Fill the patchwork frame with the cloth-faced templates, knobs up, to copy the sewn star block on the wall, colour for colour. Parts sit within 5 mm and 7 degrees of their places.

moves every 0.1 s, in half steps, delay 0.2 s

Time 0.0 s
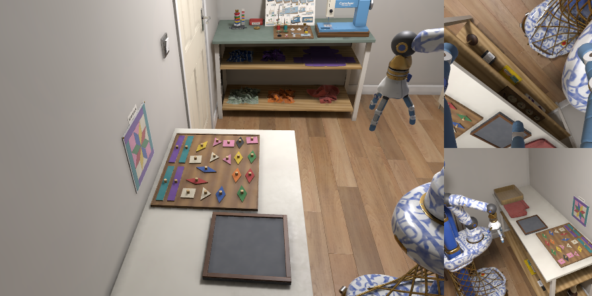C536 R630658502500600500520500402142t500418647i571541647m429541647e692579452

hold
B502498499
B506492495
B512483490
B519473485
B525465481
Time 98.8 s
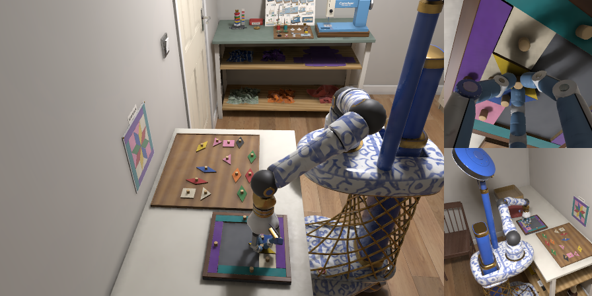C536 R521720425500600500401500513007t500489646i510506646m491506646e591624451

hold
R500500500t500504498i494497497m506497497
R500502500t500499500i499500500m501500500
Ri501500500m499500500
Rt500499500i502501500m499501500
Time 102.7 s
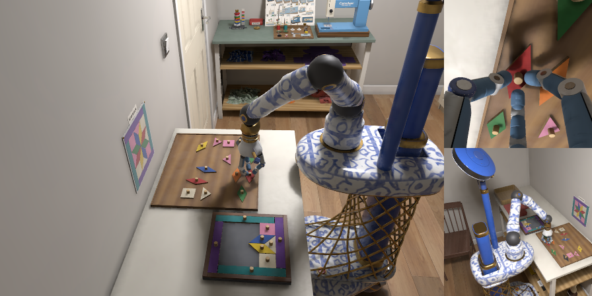C536 R518719513500600500405500531018t500483646i515509647m486508647e566603476

Rt500505500i495498500m505497500
Rt500501500i498499499m502499499
Rt500504498i494497496m506497496
Rt500507495i490494493m510494493
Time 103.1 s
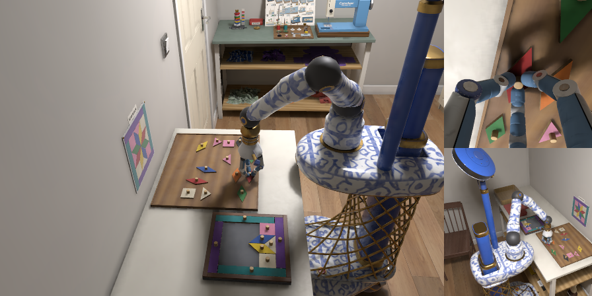C536 R518721513500600500405500531009t500488647i511506647m489506648e565603476

Rt500508495i489493493m511494493
R500498500i489494494
R500490500
R500480500
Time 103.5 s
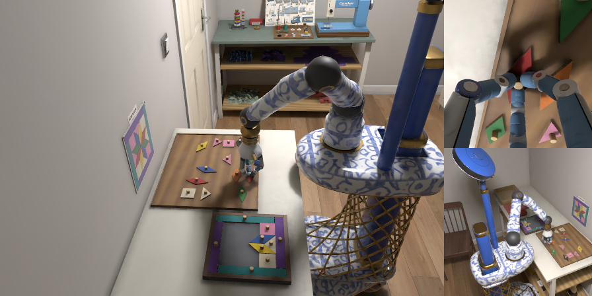C536 R518721513500600500405500531007t500489646i511506646m490505646e565603476

R500472498e516490495
R500470492
R499474470500496500500
R498480448500494500500
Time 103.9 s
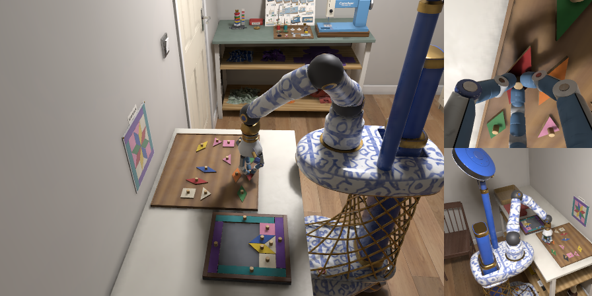C536 R518717513500600500405500531007t500489646i511506646m490505646e567602476

R497484418500490500500
R498490394500486500500e547512466
R497496378500484500500e546522458
R495500370500484500500e540526460
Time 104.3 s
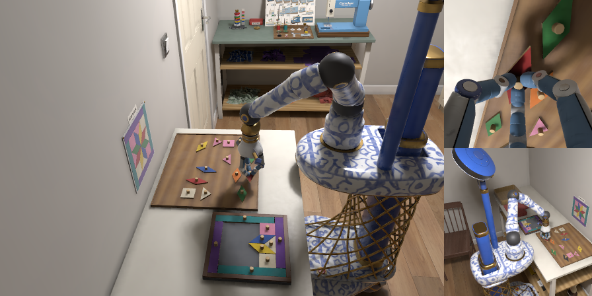C536 R517712500500600500403500526007t500489646i511506646m490505646e577601471

R495500368498484500500e535526465
R497500368498484500500e529530469
R497500366498484500500e521532471
R495500368498482500500e513536471
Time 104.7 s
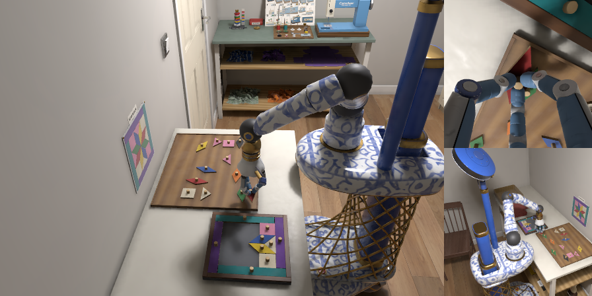C536 R516712476500600501401500516007t500489646i511506646m490505646e584605464

R495502368498482500500e507540474
R497502370498484500500e499542476
R495502380498484500500e493544478
R496504394498486500500e487544481
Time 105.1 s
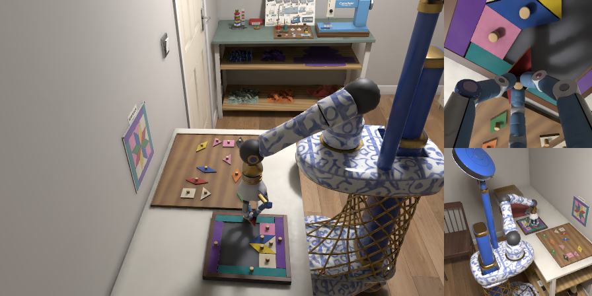C536 R515712445500600501400500502007t500489646i511506646m490505646e587616456

R497508416498490500500
R497508438496492500500
R496506462
R495502478498498500500
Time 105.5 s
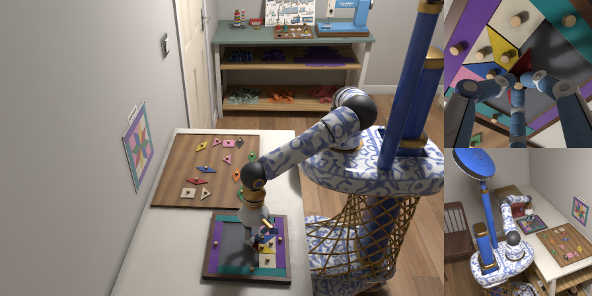C536 R515713425500600502400500493007t500489646i511506646m490505646e585623453

hold
R500500498
hold
hold
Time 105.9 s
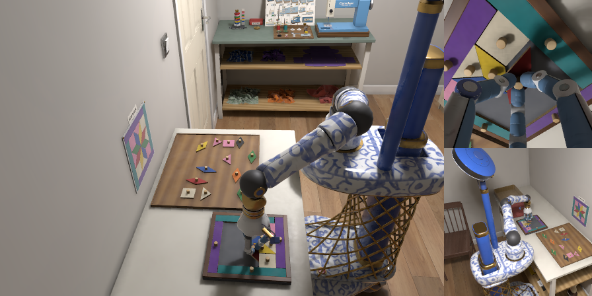C536 R514714420500600501400500491007t500489646i511506646m490505646e583626453

R500508500500502500500
R500516500500504500500
R500518500500504500500
R500516502
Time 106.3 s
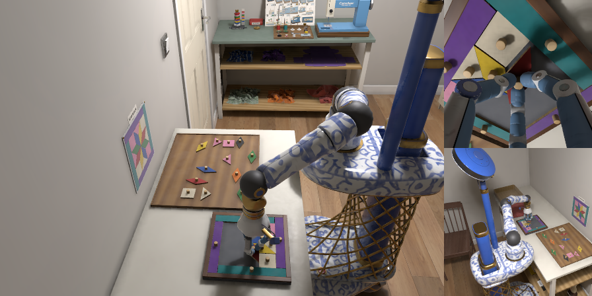C536 R514715420500600500400500492007t500489646i511506646m490505646e583626453

R500514502
R500512500
R500508500
R502506502
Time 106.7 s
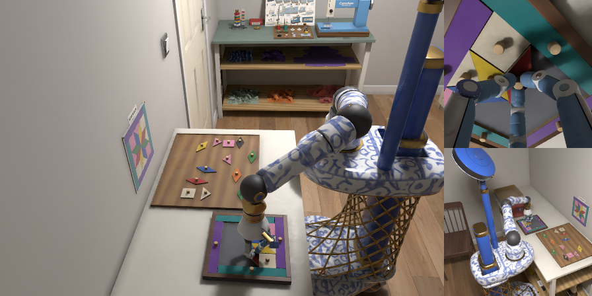C536 R514719419500600500400500493007t500489646i511506646m490505646e583628452

hold
R502500500
hold
hold
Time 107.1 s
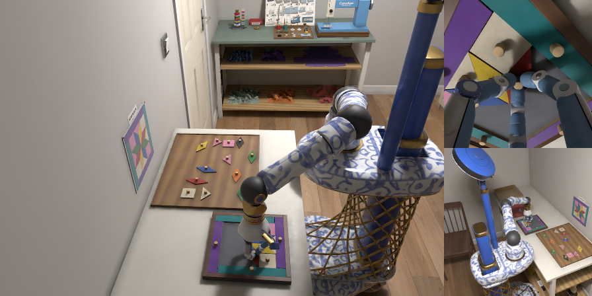C536 R515720420500600500400500493007t500489646i511506646m490505646e583628452

hold
R500502502t500504498i495497497m505497497
Rt500501500i499500500m501500500
R500502500t500499500i501500500m499500500
Rt500498500i501501500m499501500
R500500500t500498500i502501500m498501500
R500498500t500497500i503502500m498502500
R500490500i503502500m497502500
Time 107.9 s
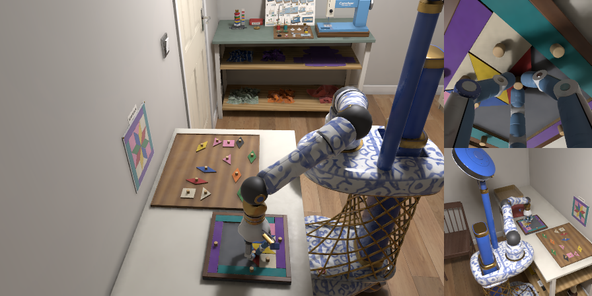C536 R515720420500600500400500493011t500487646i512507646m488506646e583628452

R500480502
R498472504t500498500m498501500
R498470508500498500500e508486504
R495474528500492500500e508480506
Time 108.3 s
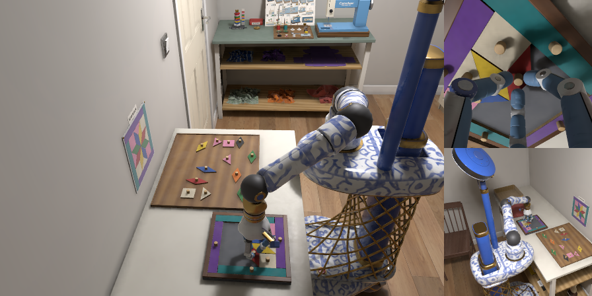C536 R515717420500600500400500493017t500484646i515508646m486508646e583627452

R492480550500488500500
R487484581500482500500
R482490605500476500500
R481494621500470500500e485454531
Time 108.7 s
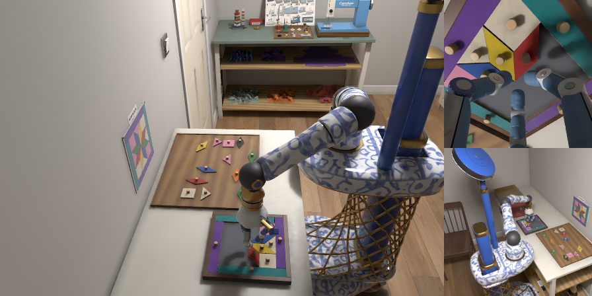C536 R513712430500600500401500485018t500483646i515508646m485508646e584619455

R479498629502470500500e479458533
R479500631502470500500e471460537
R479500631502468500500e464462542
R479500631502468500500e460466544
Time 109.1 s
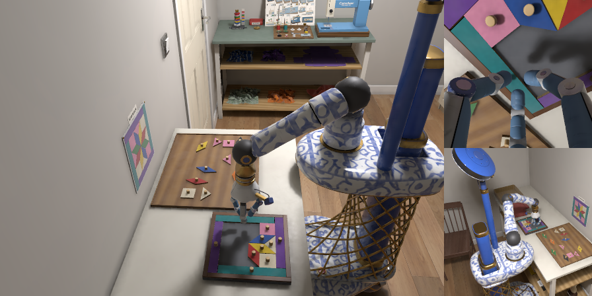C536 R509712453500600499406500466018t500483646i515508646m485508646e581612460

R479498633502468500500e456468548
R477498633502470500500e452472550
R479498631502470500500e450478554
R479500631502468500500e448482558
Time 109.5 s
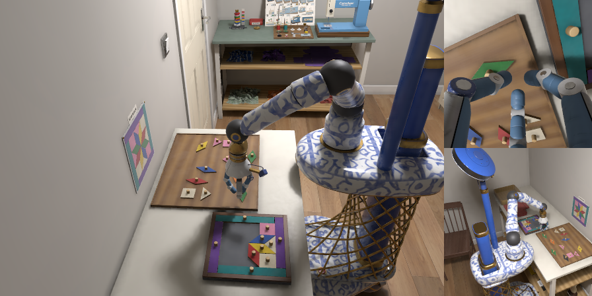C536 R505712481500600499416499445018t500483646i515508646m485508646e573604470

R479500631502468500500e448486560
R477498631502468500500e446490562
R481500629502470500500e449494564
R483502619502472500500e452500562
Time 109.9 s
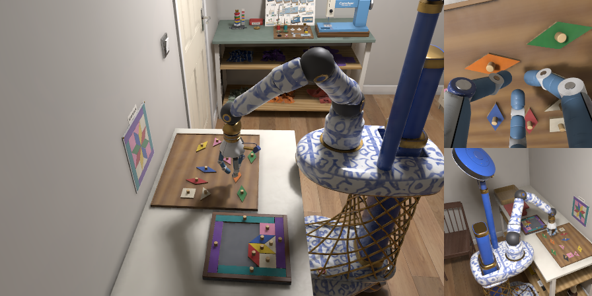C536 R501712508500600499431499428018t500483646i515508646m485508646e562599483

R484504605502474500500e458504558
R487506583502480500500e466506545
R491506562502486500500e475508535
R494504540500490500500e483506521
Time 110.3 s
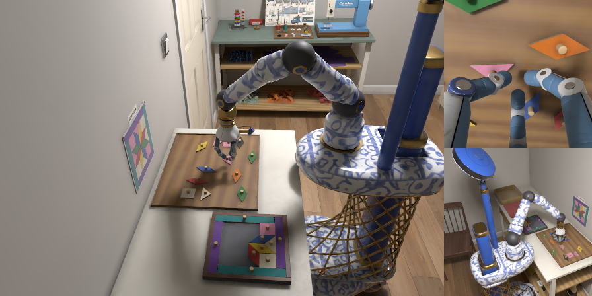C536 R497712534500600500448500415018t500483646i515508646m485508646e550599499

R497502522e490504510
R498502510e496500504
hold
hold
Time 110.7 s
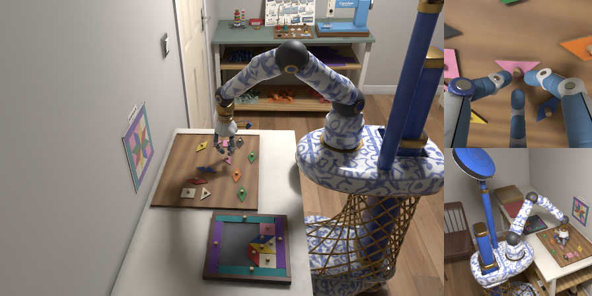C536 R497713540500600500452500412018t500483646i515508646m485508646e548600503

hold
R498512500
R498524500
R498530500
R500528500t500502500i498499500m502499500
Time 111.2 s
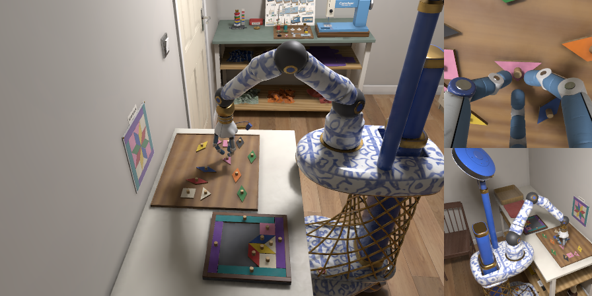C536 R496716540500600500452500413018t500483646i515508646m485508646e546602503

R500520500t500504500i496498500m504498500
R502512500t500504500
R502506500t500504500i496498500m504498500
Rt500504500i496498500m504497500
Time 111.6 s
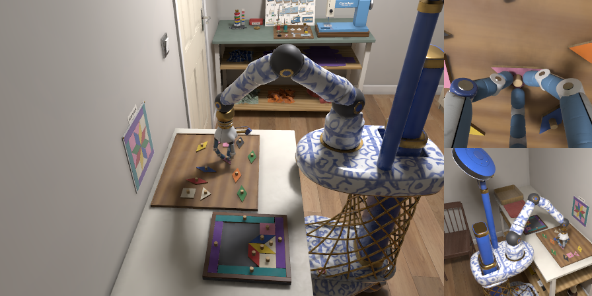C536 R496720540500600500452500413012t500486646i512507647m488507647e544604503

Rt500502500i496498500m501500500
Rt500502499i496498498m504498498
Rt500505497i492496495m508495495
Rt500508496i489494493m512493493
Rt500508496
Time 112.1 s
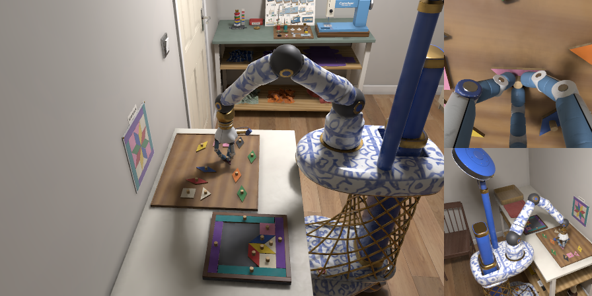C536 R496721540500600500452500413009t500488647i511506647m489506647e544604503

R500490500i491494494m511494494
R500480500m510494494
R500472498
R502470492500502500500
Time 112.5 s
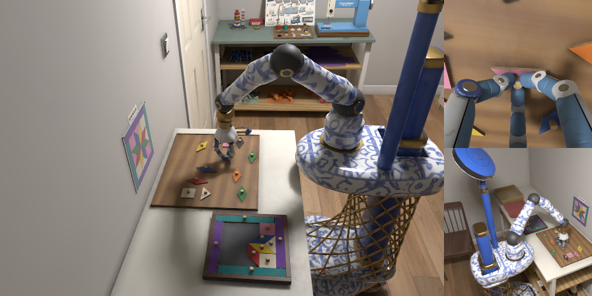C536 R496719540500600500451500413007t500488646i510505646m490506646e545603503

R503472472500510500500
R506478450500518500500e526494461
R507486422500528500500
R510492402500536500500
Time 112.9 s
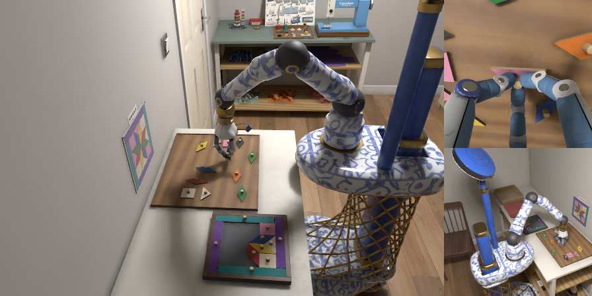C536 R497713534500600500446500416007t500488646i510505646m490506646e550600499

R511496387500542500500
R513498379500546500500e547512426
R513500375500546500500e549518426
R515500375498546500500e549520432
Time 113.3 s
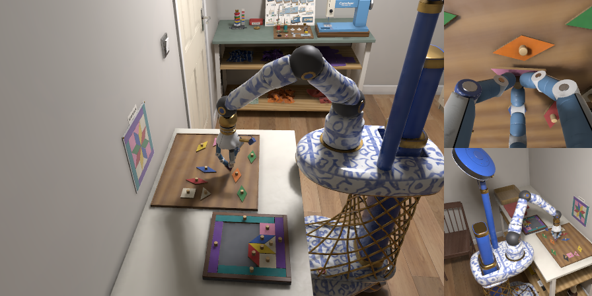C536 R499712512500600501423500436007t500488646i510505646m490506646e558601485

R515500375498546500500e548522438
R513500375498546500500e546526442
R513500375498546500500e546530446
R513500377498548500500e542534450
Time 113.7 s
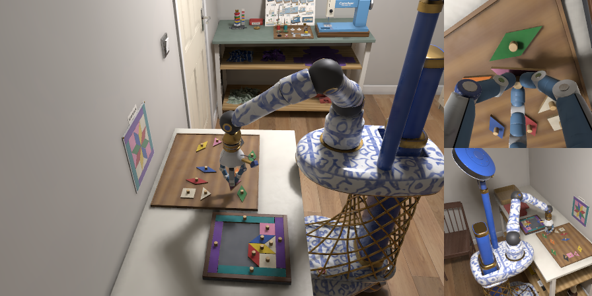C536 R501712489500600501408500461007t500488646i510505646m490506646e566604474

R515500377498548500500e538536454
R513500377498546500500e534540459
R513500377498546500500
R513502377498546500500
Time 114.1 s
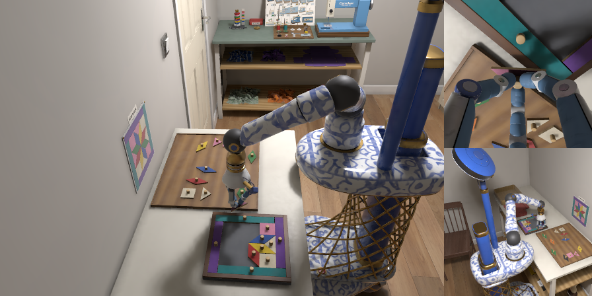C536 R504712462500600501400500494007t500488646i510505646m490506646e575612463

R515500377498548500500
R515500379498546500500e513552471
R512504389498542502500
R510506402498538502500
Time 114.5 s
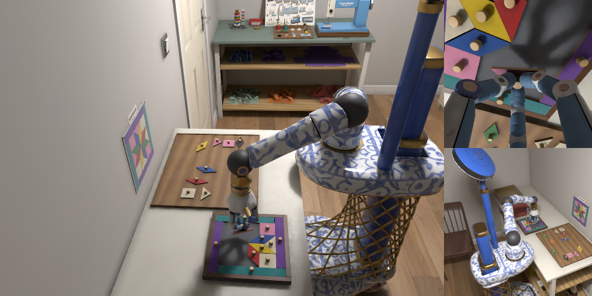C536 R507712433500600501405500532007t500488646i510505646m490506646e581624454

R507506424498530500500
R506506444498522500500
R503506464498514500500
R501504480498508500500
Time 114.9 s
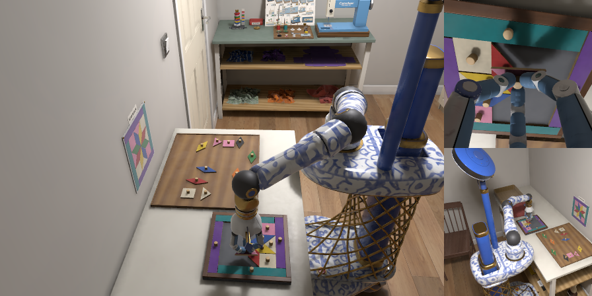C536 R509713416500600501415499552007t500488646i510505646m490506646e579633452

R498502492498504500500
R498500498
hold
hold
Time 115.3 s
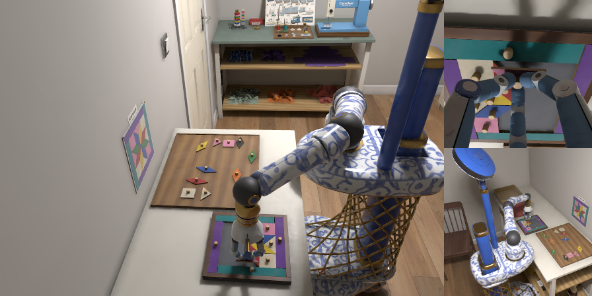C536 R509714413500600500417500555007t500488646i510505646m490506646e578634451

hold
R500506500500498500500
R500514500500496500500
R500518502
R500518502
R500516500
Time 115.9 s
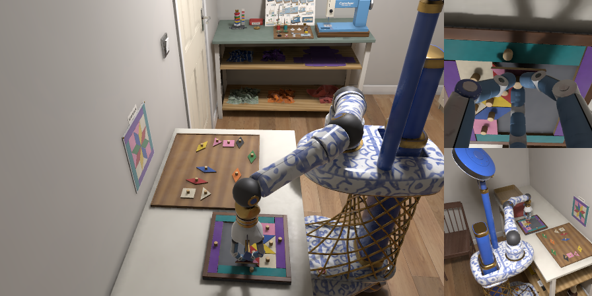C536 R509716413500600500416500554007t500488646i510505646m490506646e578635451

R500512500
R500508500
R500504498
R500502498t500508495i492495495m509494494
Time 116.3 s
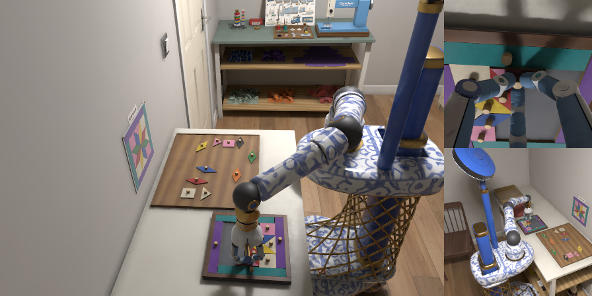C536 R509719413500600500416500554007t500488646i510505646m490506646e578636451

hold
R502500500
hold
hold
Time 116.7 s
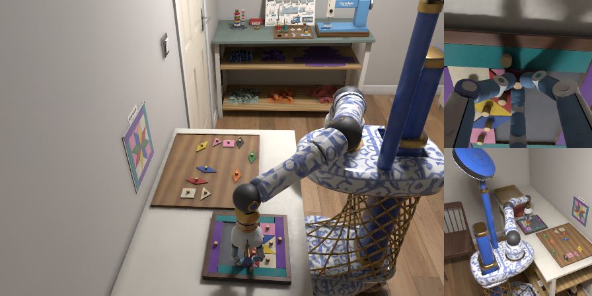C536 R509720413500600500416500554007t500488646i510506646m490506646e578637451

hold
R500500500500502500500
Rt500506497i494496496m507495496
R500502500500502500500t500502499i498499499m502498499
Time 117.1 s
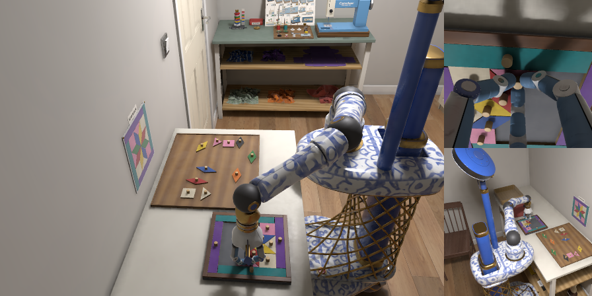C536 R509720413500600500416500554007t500488645i510506646m490506646e578637451

Rt500499500i501500500m499500500
R500502502t500499500i501501500m499501500
Rt500498500i502501500m498501500
R500500500t500498500i502501500m498501500
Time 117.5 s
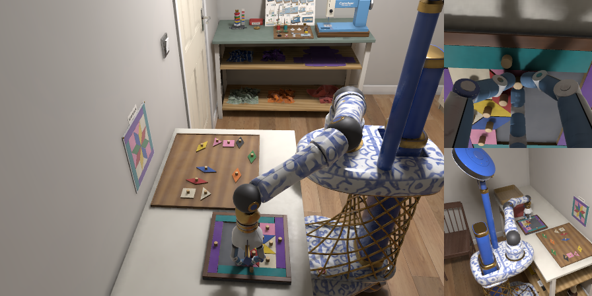C536 R509720413500600500416500555010t500487646i511506646m489506646e578637451

R500496500
R500488500m498501500
R500480502t500499500i501501500m498501500
R500474504t500499500i501501500m498501500e506492500
R500472508t500498501
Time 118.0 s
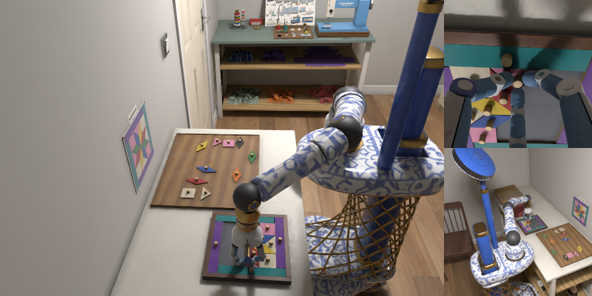C536 R509718413500600500416500555015t500485646i513507646m487507646e578636451

R503474526500504500500i501501501
R504478550500506500500
R507484580500510500500
R508490602500512500500e532454507
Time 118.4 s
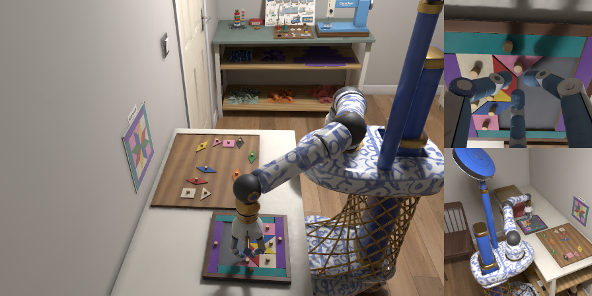C536 R509713417500600500417500556018t500483647i514508646m485508646e580633451

R509494618502514500500
R509498624502514500500
R511500628502514500500e511458518
R511498630502514500500e505464518
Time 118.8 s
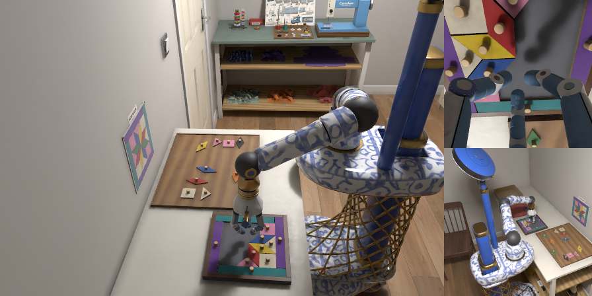C536 R512712438500600499423500563018t500483647i515509647m485508646e586623453

R511498630502516500500e497468518
R511498630502516500500e487468523
R511500630502516500500e479472523
R509500630502514500500e471476525
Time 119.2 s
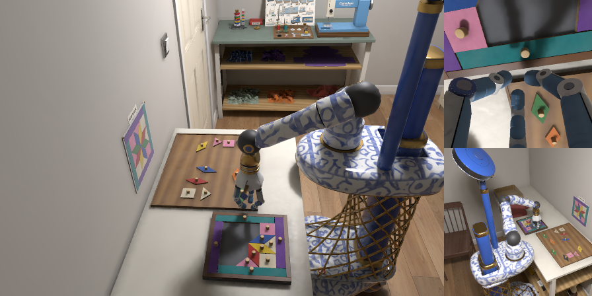C536 R514712465499600499430500571018t500483647i515509647m485508646e587614457

R509498628502514498500e465478527
R509498628502516498500e459480530
R509498630502516500500e453482534
R511500630502514500500e447486536
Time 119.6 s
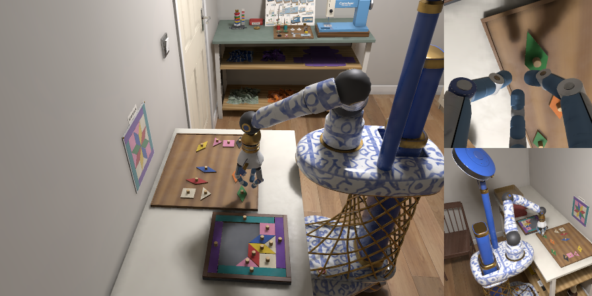C536 R517712492500600499438501578018t500483647i515509647m485508646e582608463

R511500630502514500500e442490540
R509500628502514500500e436492547
R509502618502514500500e438496547
R510504604502512500500e444502544
